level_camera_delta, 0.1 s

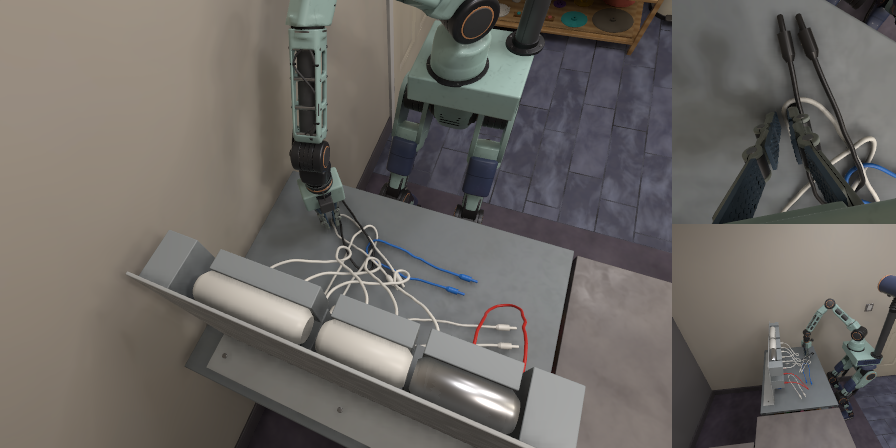R -142 926 512, 0 100 0, 96 0 29, 13. Base. Camera 948, -12 87 47, 99 14 0

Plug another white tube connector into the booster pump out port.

R499504500500500500500 B500500500
